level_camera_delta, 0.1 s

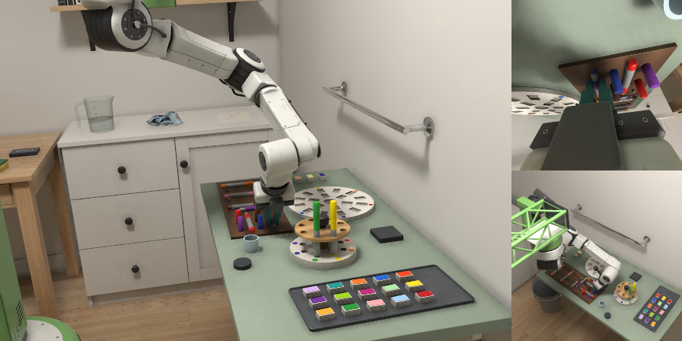R 14 547 1247, -7 87 48, -99 0 -15, 12. Base. Camera 1334, -2 32 95, 100 5 0

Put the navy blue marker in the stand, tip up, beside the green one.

R500500500500500500488
